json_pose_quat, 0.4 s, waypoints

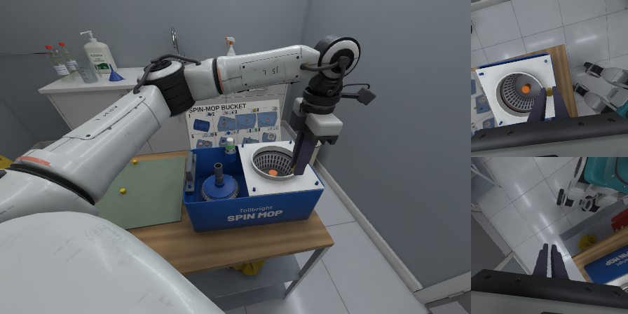R 361 -279 310, 0 1 -100, -7 100 1, 9. L 509 99 251, -2 0 -100, -78 -63 1, 17. Base. Head 34 40. Camera 140 48 568, 63 43 -65, 56 -83 0
{"right": {"position": [0.361, -0.279, 0.310], "rotation": [0.000, 0.033, -0.999, -0.007], "gripper": 0.009}, "left": {"position": [0.509, 0.099, 0.251], "rotation": [0.002, 0.902, -0.432, -0.008], "gripper": 0.017}, "base": [0.000, 0.000, 0.000], "head": [0.599, 0.701]}

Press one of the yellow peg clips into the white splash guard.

{"right": {"rotation": [0.000, 0.033, -0.999, -0.008]}, "left": {"position": [0.556, 0.038, 0.241], "rotation": [0.000, 0.904, -0.428, -0.002], "gripper": 0.008}}
